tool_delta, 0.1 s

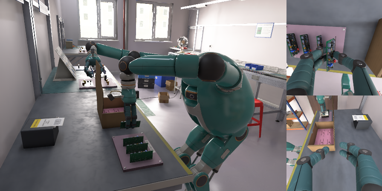R -269 246 1127, 26 57 -78, -95 -1 -32, 26, tips 0 -22 145, 12 21 146, -12 21 146. L -45 361 740, 4 100 -9, -31 10 95, 5, tips 0 5 142, 12 -17 148, -12 -17 148. Base. Camera 440, 1 31 95, 100 -4 0

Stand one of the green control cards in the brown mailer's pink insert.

R500500500500500500501t500500500i500500500m500500500 L499508492498505516495t500490494i500509497m500508497 B500500500
